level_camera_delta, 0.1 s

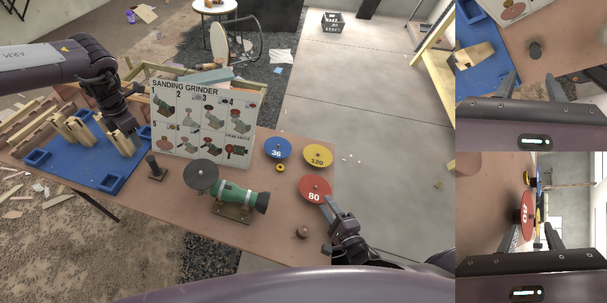R 337 668 276, -20 20 96, -4 -98 20, 46. L -302 494 420, 0 100 0, 74 0 -67, 52. Base. Camera 722, 0 80 60, 100 0 0

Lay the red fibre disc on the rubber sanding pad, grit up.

R498503511500500500500 L500500500 B500500500
